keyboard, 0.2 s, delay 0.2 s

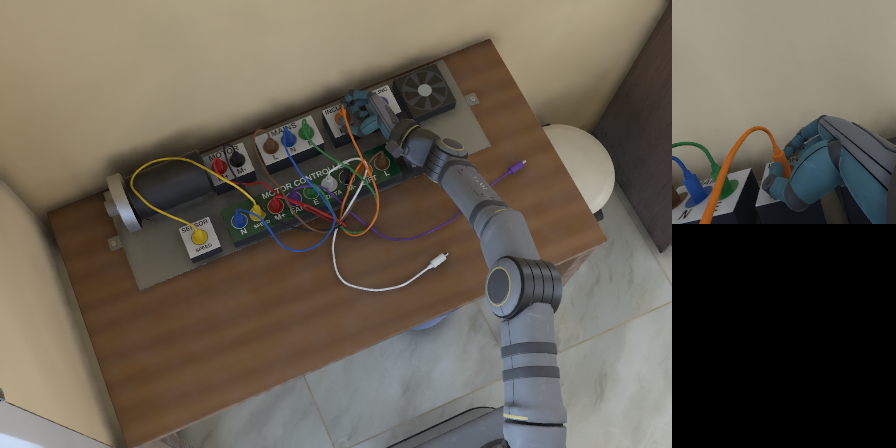R -7 1367 719, -92 39 5, -1 -15 99, 3, tips 18 28 90, 15 50 92, 5 38 52. Base. Camera 1424, -1 94 35, 100 1 0

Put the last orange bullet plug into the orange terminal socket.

> d14 r25 s1 i2 e1 l2 z8 thumb -2 -5 1 index -1 4 0 middle 0 -1 3
